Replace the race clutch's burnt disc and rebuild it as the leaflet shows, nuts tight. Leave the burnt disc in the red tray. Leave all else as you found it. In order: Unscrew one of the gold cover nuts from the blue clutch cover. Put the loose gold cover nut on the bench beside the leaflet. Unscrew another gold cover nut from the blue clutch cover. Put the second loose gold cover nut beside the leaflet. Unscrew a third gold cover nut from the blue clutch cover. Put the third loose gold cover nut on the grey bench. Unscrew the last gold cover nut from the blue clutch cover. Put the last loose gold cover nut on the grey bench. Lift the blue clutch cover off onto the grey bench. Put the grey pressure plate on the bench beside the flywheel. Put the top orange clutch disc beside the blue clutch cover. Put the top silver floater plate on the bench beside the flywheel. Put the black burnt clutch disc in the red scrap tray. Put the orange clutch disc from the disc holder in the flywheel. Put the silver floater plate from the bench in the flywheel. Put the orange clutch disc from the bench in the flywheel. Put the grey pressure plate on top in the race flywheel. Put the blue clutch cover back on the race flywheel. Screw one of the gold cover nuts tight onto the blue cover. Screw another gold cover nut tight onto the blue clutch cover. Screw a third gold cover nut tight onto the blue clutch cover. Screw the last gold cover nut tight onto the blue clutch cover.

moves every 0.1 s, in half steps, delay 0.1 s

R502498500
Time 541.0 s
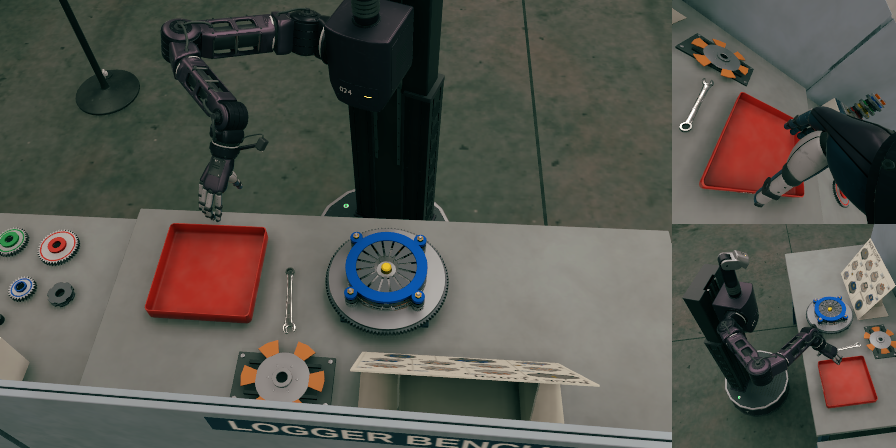C555 R416783469500600500455500411081t513490603i518589604m503590605r489590602l476588586e392732548

R504496501
R504490501e500492502
R504482501e500482500
R502472500e500472500
R502462500e500464500
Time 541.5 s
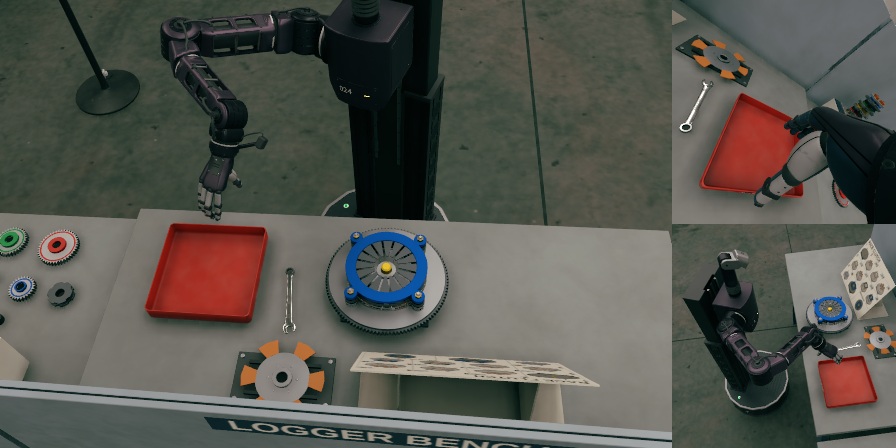C555 R416781469500600500455500411081t513490603i518589604m503590605r489590602l476588586e392729548

R502452500e500458502
R504444501e500452502
R504446501e500450502
R502448500e500452502
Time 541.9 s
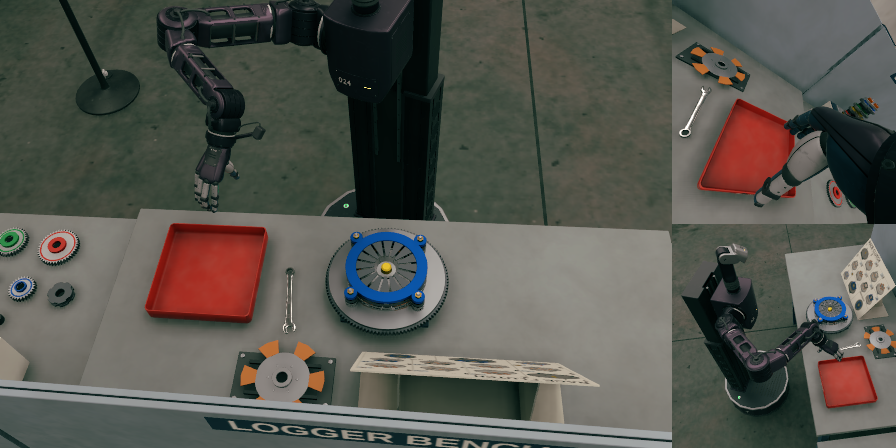C555 R416771469500600500455500411081t513490603i518589604m503590605r489590602l476588586e392721548

R502452500e500454502
R502456500e500458502
R502458500e500460500
R504460501e500460500
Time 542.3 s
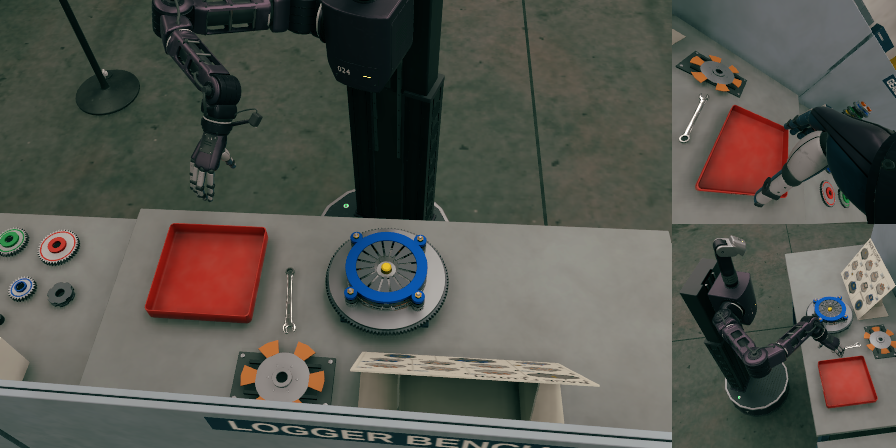C555 R416763469500600500455500411081t513490603i518589604m503590605r489590602l476588586e392714548

R504458501e500460500
R504458501e500458502
R502460500e498460502
R502456500e498456502
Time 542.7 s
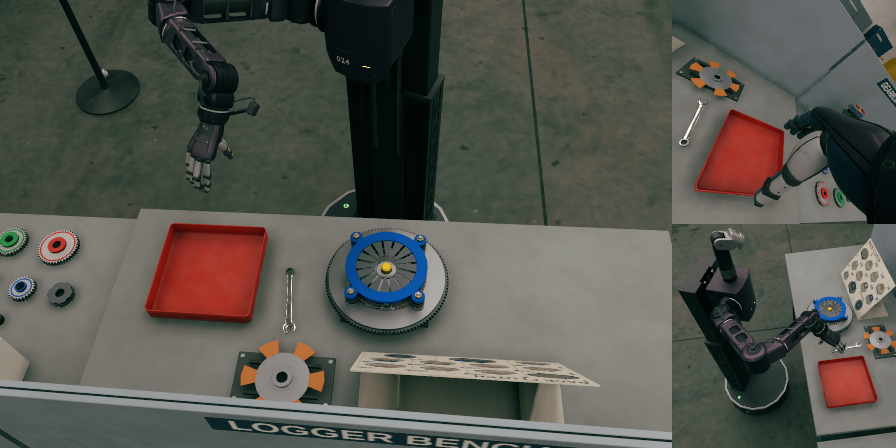C555 R416755469500600500455500411081t513490603i518589604m503590605r489590602l476588586e392706548

R502452500e498452502
R504448501e500450502
R504452501e500454502
R504454501e500456502
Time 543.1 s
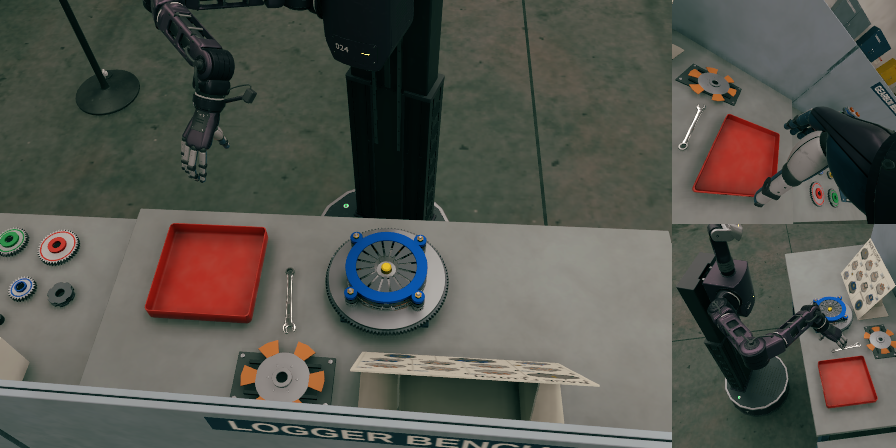C555 R416745469500600500455500411081t513490603i518589604m503590605r489590602l476588586e392695548

R502456500e500458502
R502458500e500458502
R504458501e500460502
R504462501e498462500
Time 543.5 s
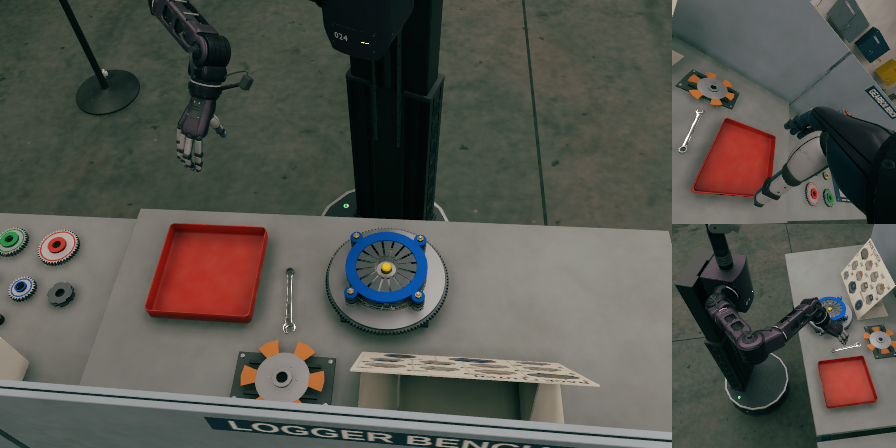C555 R416738469500600500455500411081t513490603i518589604m503590605r489590602l476588586e392689548

R504456501e498458502
R502450500e500452502
R504454501e500454502
R504456501e500456502
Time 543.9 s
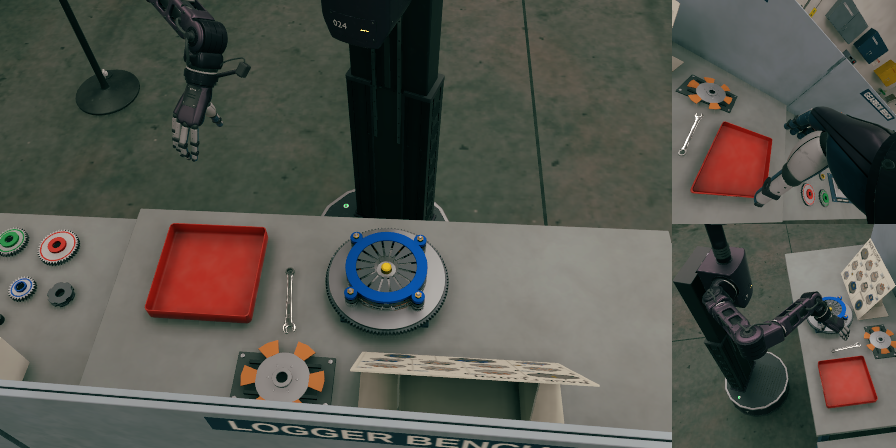C555 R416730469500600500455500411081t513490603i518589604m503590605r489590602l476588586e392680548

R504458501e498460502
R502454500e498456502
R502452500e498452502
R504454501e500452502
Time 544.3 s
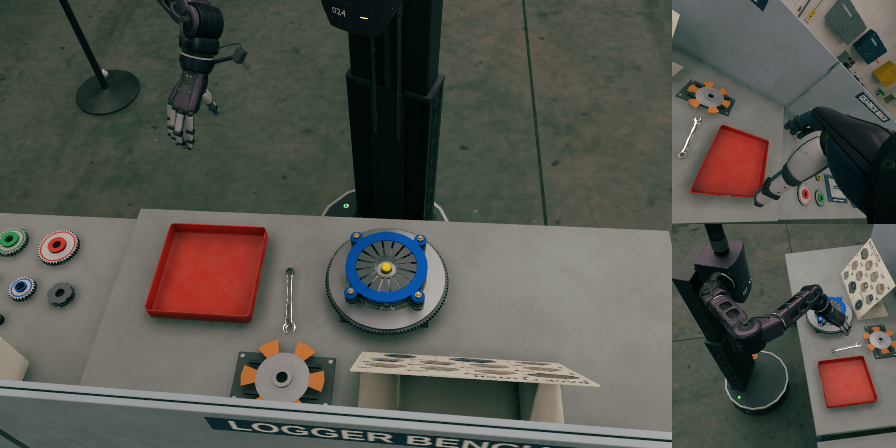C555 R416720469500600500455500411081t513490603i518589604m503590605r489590602l476588586e392670548

R504462501e500460500
R504470501e498466500
R504480501e498478502
hold
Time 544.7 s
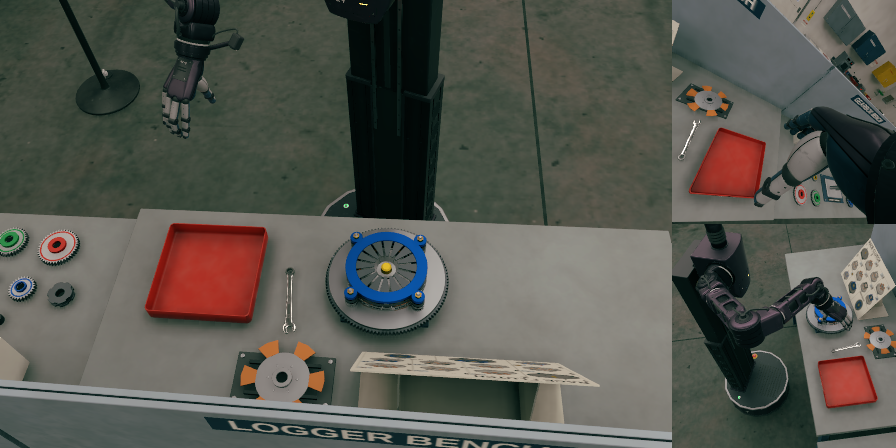C555 R416714469500600500455500411081t513490603i518589604m503590605r489590602l476588586e392663548

hold
hold
hold
hold
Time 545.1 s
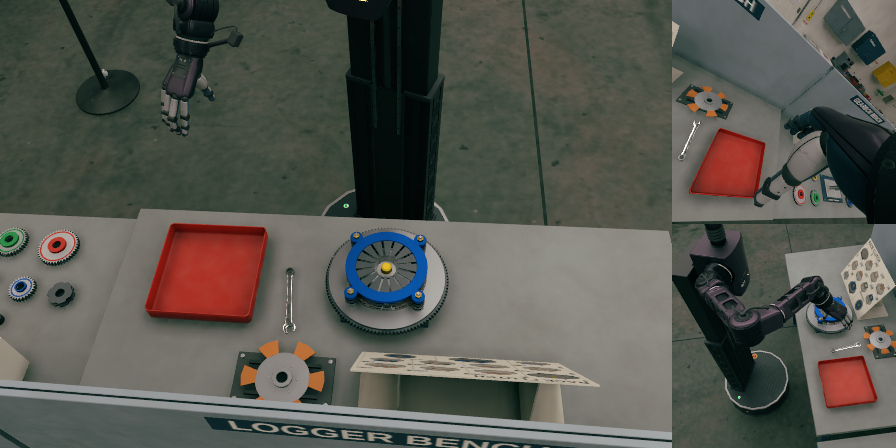C555 R416713469500600500455500411081t513490603i518589604m503590605r489590602l476588586e392663548

B500502502
B502508507
B504518515
B506528523
B507537531
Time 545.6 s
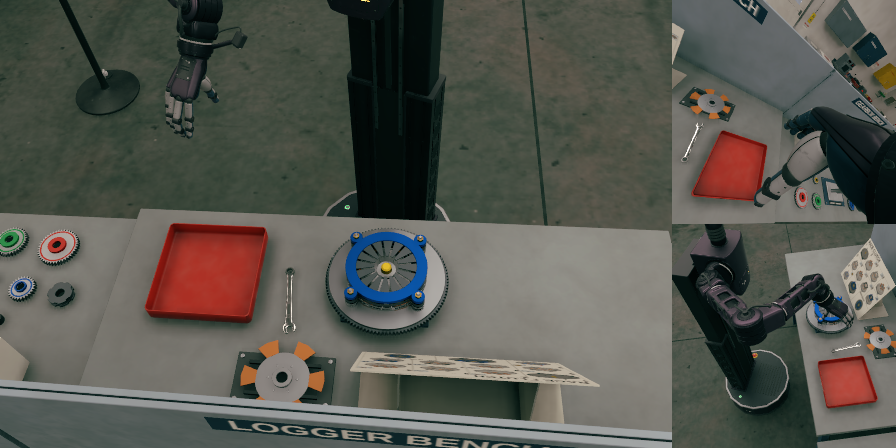C555 R422713464501600500457500410081t513490603i518589604m503590605r489590602l476588586e398663539

R510498494 B508545538
B509552544
B510559549
B511563553
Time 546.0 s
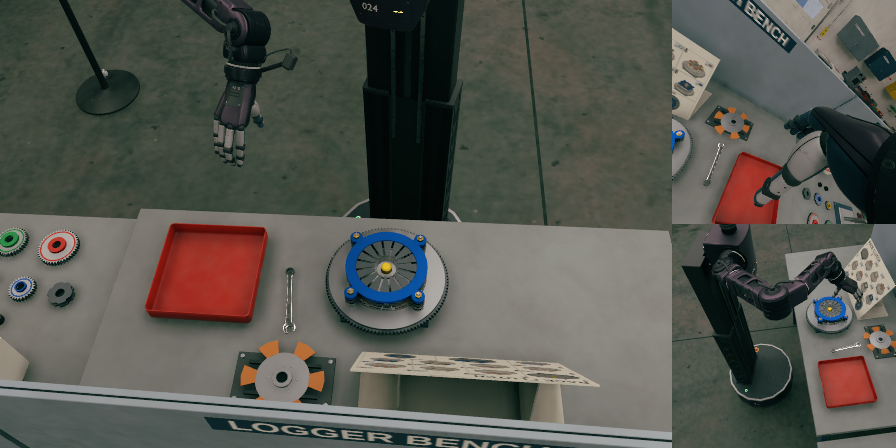C555 R452713442500600500468500405081t513490603i518589604m503590605r489590602l476588586e421662513

B511567557
B511570559
B511571560
B512571560
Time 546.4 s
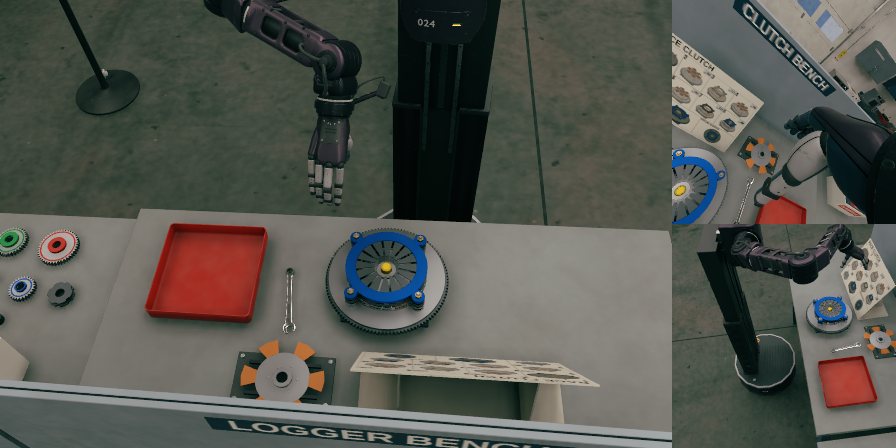C555 R491713422500600500482500402081t513490603i518589604m503590605r489590602l476588586e446663491

B512569558
B511567556
B510562552
B510555547
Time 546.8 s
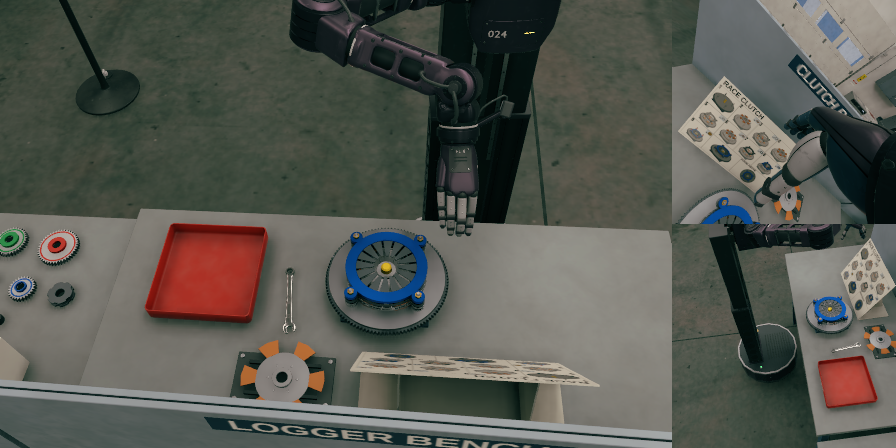C555 R548713403500600500501500400081t513490603i518589604m503590605r489590602l476588586e494663461

B509549541
B508542535
B506533528
B505524521
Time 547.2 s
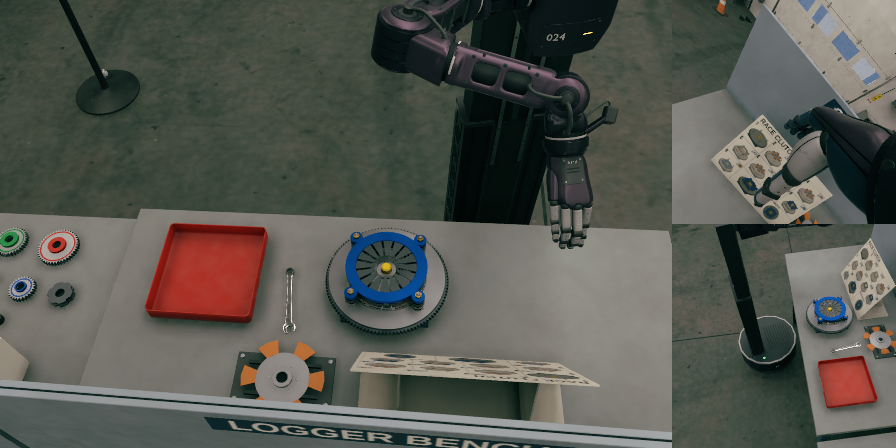C555 R580713398500600500511500401081t513490603i518589604m503590605r489590602l476588586e515663451

B503514513
hold
hold
hold
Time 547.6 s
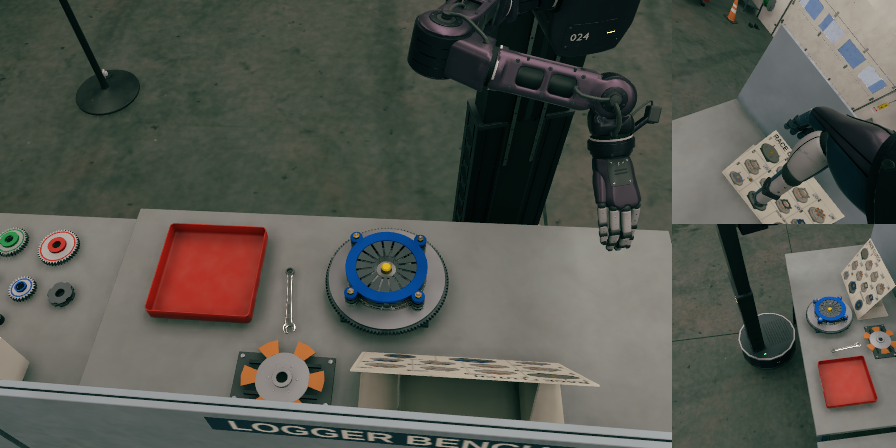C555 R594713397500600500515500401081t513490603i518589604m503590605r489590602l476588586e526663447

hold
hold
hold
hold
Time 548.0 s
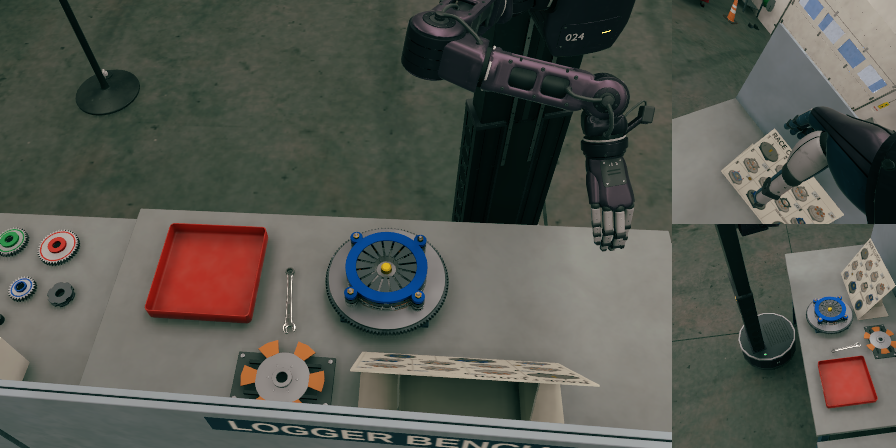C555 R592713397500600500515500401081t513490603i518589604m503590605r489590602l476588586e526663447

hold
hold
hold
hold
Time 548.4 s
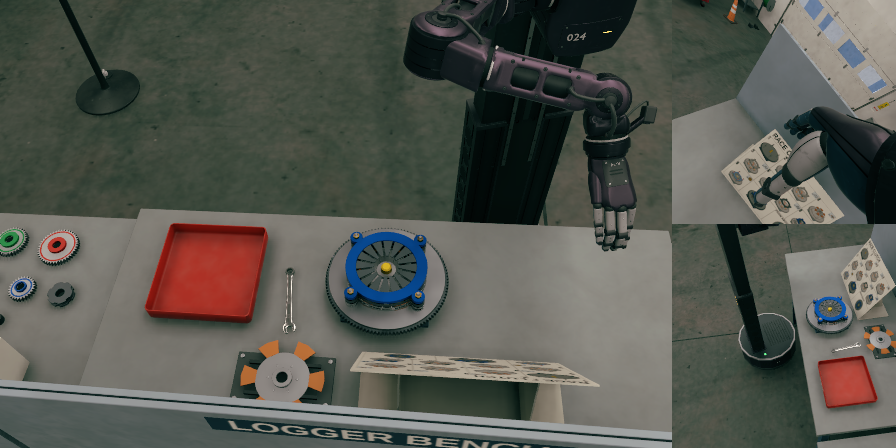C555 R592713397500600500515500401081t513490603i518589604m503590605r489590602l476588586e526663447

E497501
E480505
E451513
E416522
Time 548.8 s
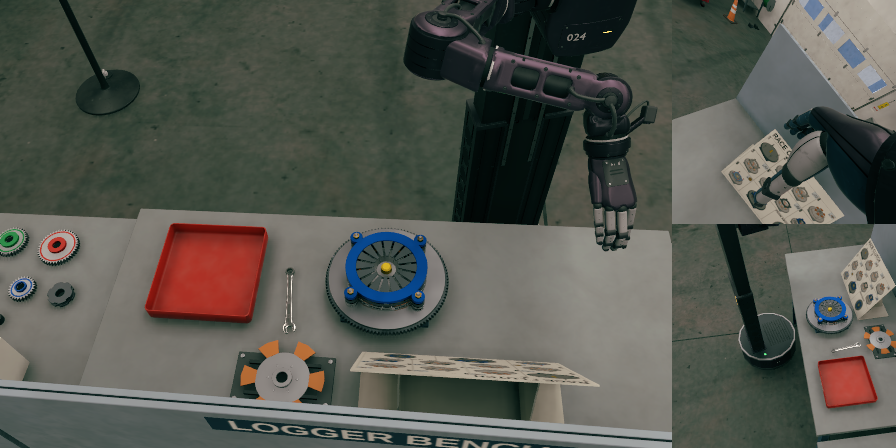C555 R592713397500600500515500401081t513490603i518589604m503590605r489590602l476588586e526663447

E385531
E362537
E351540
E351539
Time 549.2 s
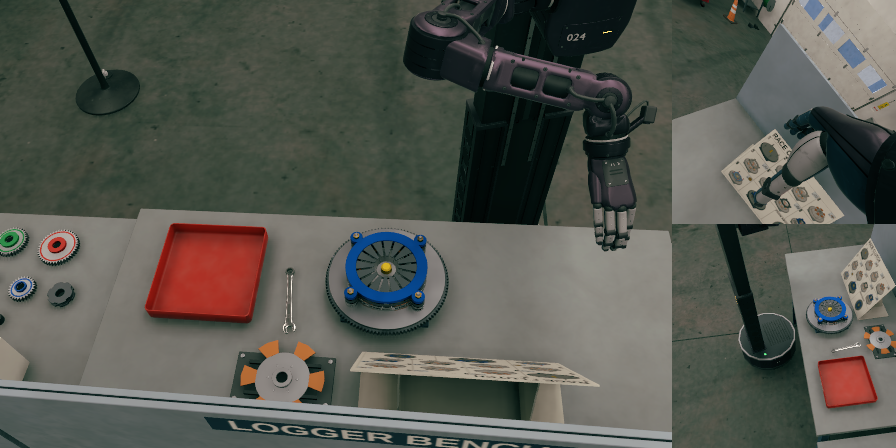C555 R592713397500600500515500401081t513490603i518589604m503590605r489590602l476588586e526663447

E363536
E388530
E422521
hold
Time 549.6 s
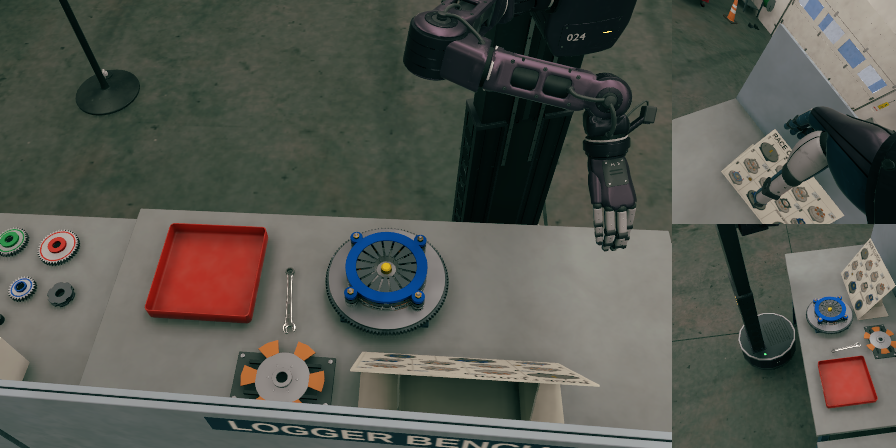C555 R592713397500600500515500401081t513490603i518589604m503590605r489590602l476588586e526663447

hold
hold
hold
hold
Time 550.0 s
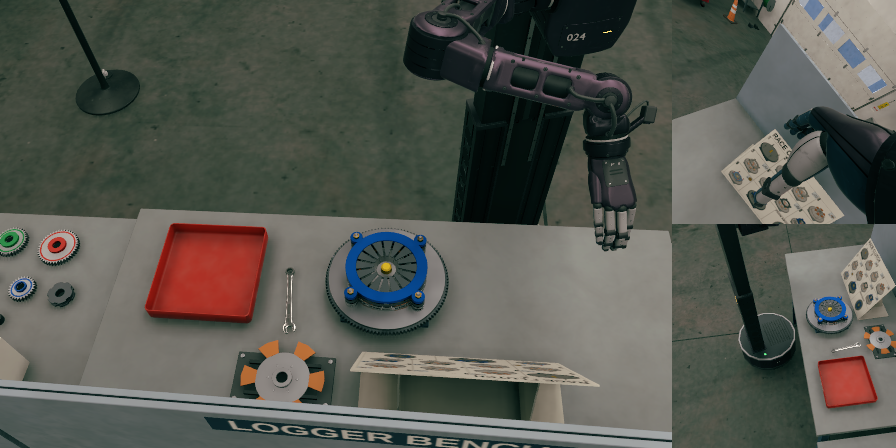C555 R592713397500600500515500401081t513490603i518589604m503590605r489590602l476588586e526663447

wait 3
R501502504
R501510504501502497500
R501518504504504494500e493522498
R499528503507508491500e489534498
R497536503508510488500e487542499
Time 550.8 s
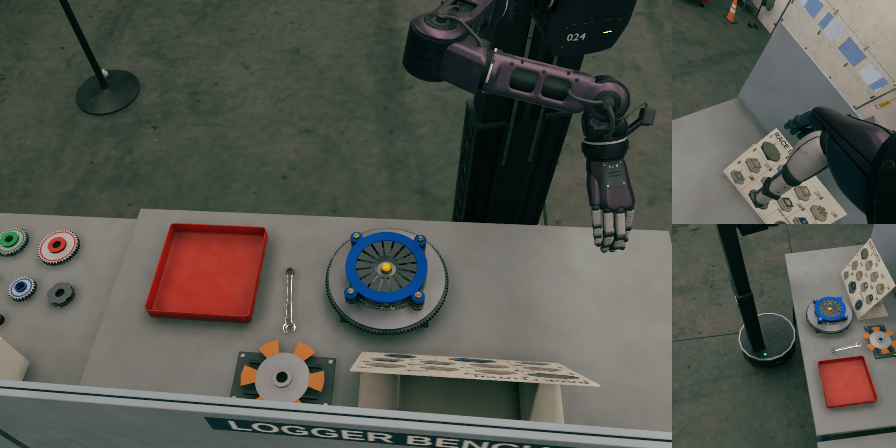C555 R592715397503600502514502401081t513490603i518589604m503590605r489590602l476588586e525666447

R495544504509512486500e485550499
R492552507509514486500e482558503
R486560509511518483500e476560509
R481566512513522482500e475568512
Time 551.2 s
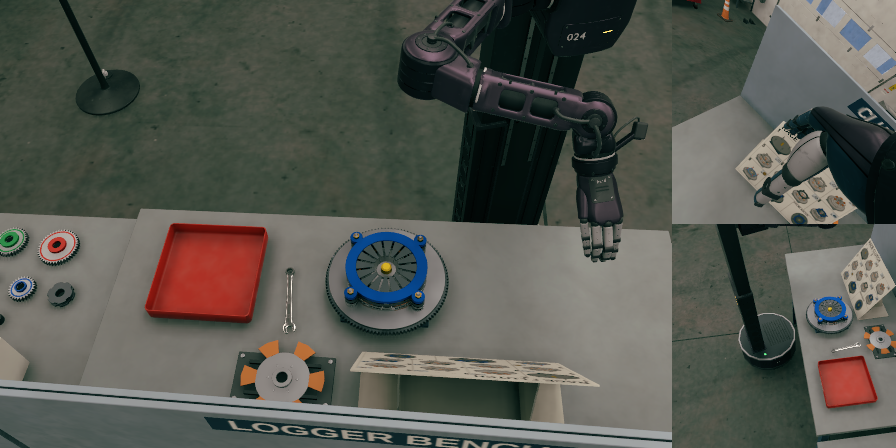C555 R591724398512599508506507400081t513490603i518589604m503590605r489590602l476588586e522676447

R475570514514526482500e473570519
R468578517517528483500e468576527
R458584520515532484500e466574534
R448586522516536485500e466572541
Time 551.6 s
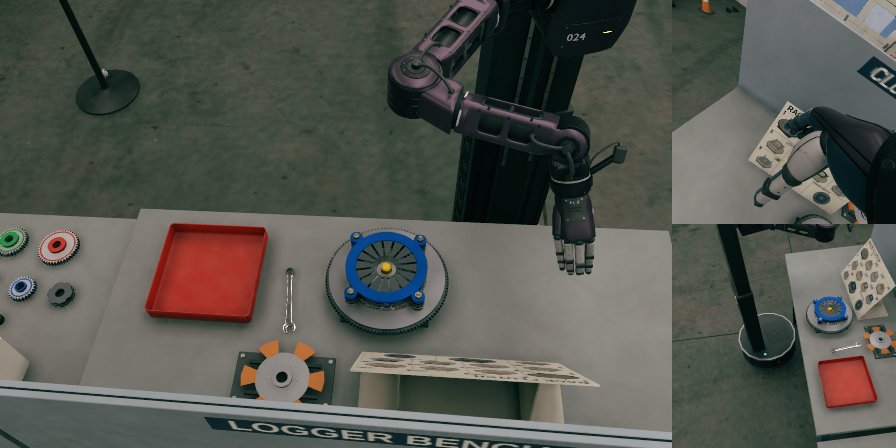C555 R586738401526595514490518402081t513490603i518589604m503590605r489590602l476588586e516690452

R440590527515538488500e462570551
R429590533515540490500e462564557
R421590539514542492500e459554565
R410588545514544497500e460544569
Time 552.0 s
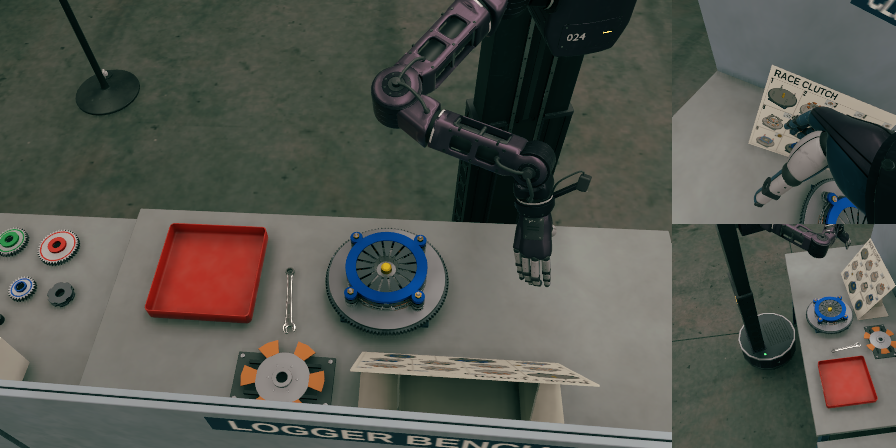C555 R574756406538591516467529410081t513490603i518589604m503590605r489590602l476588586e509703462

R403584550511544502500e460536573
R395578555511544506500e462526574
R392570560510542509500e463514572
R389562564509540512500e464502569
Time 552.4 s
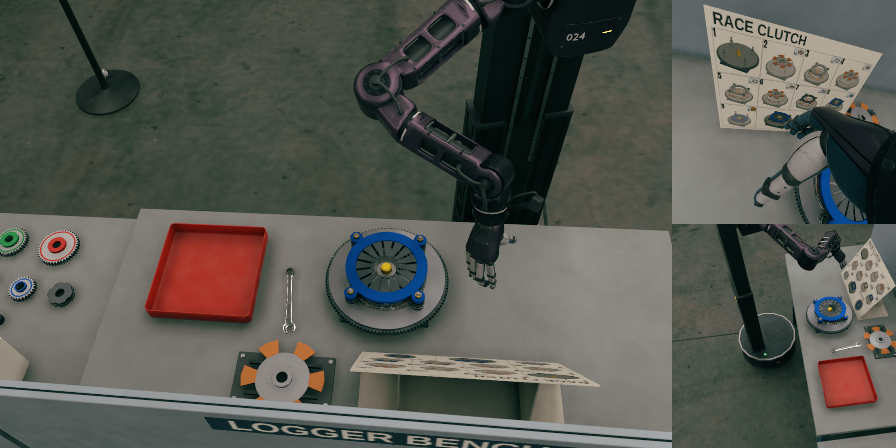C555 R557770414541590512446535424081t513490603i518589604m503590605r489590602l476588586e504708473

R389552564508538514500e469494563
R389542564507534519500e472488560
R395532562506530521500e473478553
R401524559504526522500e477472545
